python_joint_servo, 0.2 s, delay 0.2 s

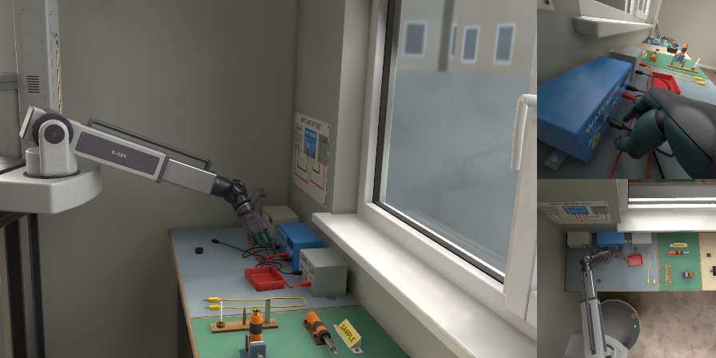R joints -34 69 163 -51 -62 137, 691 267 36, 47 16 -87, 34 -94 0, 10, tips 15 27 122, 15 68 123, 6 36 87, -8 32 78, -18 32 70. Torso joints 690. Base. Camera 857 -1565 678, -10 97 -22, 99 11 4
arm.servo_j([-0.590, 1.196, 0.163, -0.885, -1.076, 2.384])
arm.gripper.move(0.010)
arm.move_thumb(0.015, 0.027, 0.122)
arm.move_index(0.015, 0.068, 0.123)
arm.move_middle(0.006, 0.036, 0.087)
arm.move_ring(-0.008, 0.032, 0.078)
arm.move_little(-0.018, 0.032, 0.070)
torso.move(0.690)
base.move(0.000, 0.000, 0.000)

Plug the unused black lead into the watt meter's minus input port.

arm.servo_j([-0.594, 1.193, 0.160, -0.885, -1.081, 2.395])
arm.gripper.move(0.000)
arm.move_thumb(0.016, 0.036, 0.120)
arm.move_index(0.016, 0.059, 0.121)
arm.move_middle(0.006, 0.036, 0.086)
arm.move_ring(-0.008, 0.032, 0.077)
arm.move_little(-0.018, 0.033, 0.071)
